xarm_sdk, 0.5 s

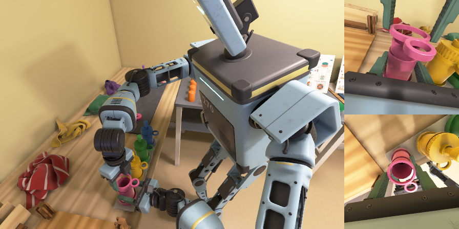R 501 76 142, 0 0 -100, -72 -70 0, 63. L 501 77 71, 78 -60 -17, -61 -79 -1, 58. Base. Camera 445 464 718, -26 -75 -61, -95 32 1
right.set_servo_cartesian([501.5, 76.3, 141.6, -180.0, 0.1, -45.9])
right.set_gripper_position(485)
left.set_servo_cartesian([500.9, 77.3, 71.0, -177.8, -80.2, -39.6])
left.set_gripper_position(445)
base.move(0.0, 0.0, 0.0)

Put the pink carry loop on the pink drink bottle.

right.set_servo_cartesian([500.9, 77.3, 125.1, -180.0, 0.1, -45.9])
right.set_gripper_position(428)
left.set_servo_cartesian([500.8, 77.1, 71.1, -177.9, -80.1, -39.4])
left.set_gripper_position(368)
base.move(0.1, 0.0, 0.0)
